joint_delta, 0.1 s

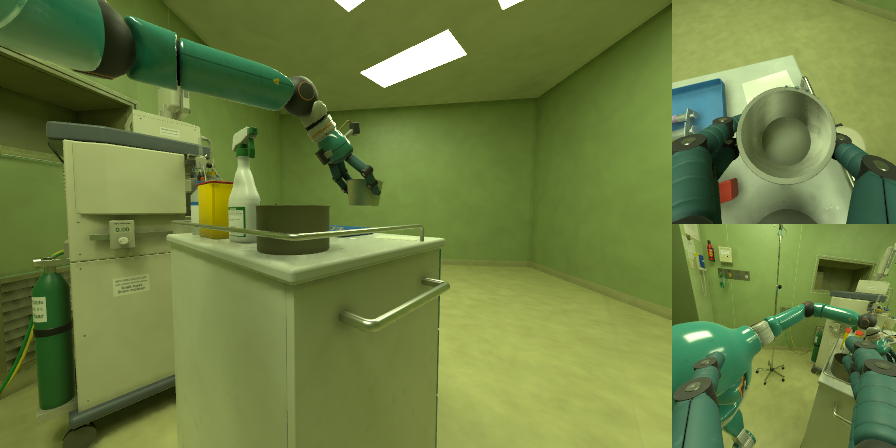R joints 87 31 6 100 131 -91 61, 365 -50 1258, -52 85 -7, 84 52 14, 126, tips 0 -75 146, 12 74 147, -12 74 147. L joints 141 100 -115 91 -73 46 -94, 631 437 1048, 66 -15 -74, -30 -95 -7, 71, tips 0 47 145, 12 -43 146, -12 -40 147. Torso joints 403. Camera 163 64 999, 71 70 -5, 70 -71 0

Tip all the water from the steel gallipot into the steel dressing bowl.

L451497488523475407532485t500488500i500510499m500510499
